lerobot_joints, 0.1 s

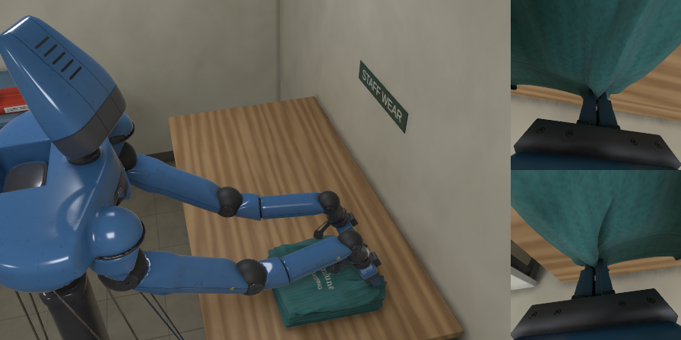R joints -10 52 43 -5 -69 11, 800 -106 92, 45 0 -89, 0 100 0, 8. L joints -13 54 40 -6 -67 14, 801 77 92, 46 0 -89, 0 100 0, 8. Torso joints 629. Base. Camera 223 -1076 1389, 16 77 -61, 97 -23 -3
{"right_j1.pos": -10.1, "right_j2.pos": 52.1, "right_j3.pos": 43.0, "right_j4.pos": -5.2, "right_j5.pos": -68.6, "right_j6.pos": 10.9, "right_grip.pos": 9, "left_j1.pos": -12.6, "left_j2.pos": 53.7, "left_j3.pos": 39.8, "left_j4.pos": -6.3, "left_j5.pos": -66.9, "left_j6.pos": 13.8, "left_grip.pos": 9, "t1.pos": 629.3, "forward.pos": 0.0, "left.pos": 0.0, "turn_left.pos": 0.0}

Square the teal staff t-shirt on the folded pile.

{"right_j1.pos": -10.0, "right_j2.pos": 53.1, "right_j3.pos": 41.0, "right_j4.pos": -4.9, "right_j5.pos": -67.8, "right_j6.pos": 10.8, "right_grip.pos": 5, "left_j1.pos": -12.6, "left_j2.pos": 54.8, "left_j3.pos": 37.7, "left_j4.pos": -6.5, "left_j5.pos": -66.2, "left_j6.pos": 13.9, "left_grip.pos": 5, "t1.pos": 629.3, "forward.pos": 0.1, "left.pos": 0.0, "turn_left.pos": 0.0}
